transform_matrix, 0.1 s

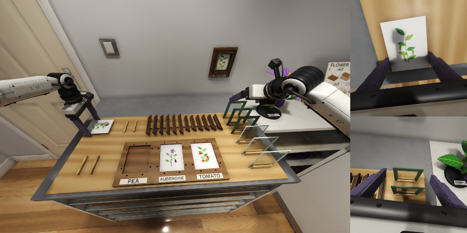R 637 -313 172, 70 1 -72, 1 -100 0, 116. L 563 470 32, 0 0 -100, -99 -11 0, 99. Base. Head 3 43. Camera 153 4 501, 73 3 -68, 4 -100 0
right matrix: 0.715 0.015 0.699 0.637 0.011 -1.000 0.010 -0.313 0.699 0.001 -0.715 0.172; gripper: 0.116
left matrix: 0.109 -0.994 0.002 0.563 -0.994 -0.109 0.003 0.470 -0.003 -0.002 -1.000 0.032; gripper: 0.099
base: 0.000 0.000 0.000
head: 0.044 0.751

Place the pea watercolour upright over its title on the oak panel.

left matrix: 0.108 -0.994 0.002 0.563 -0.994 -0.108 0.003 0.470 -0.003 -0.002 -1.000 0.038; gripper: 0.093
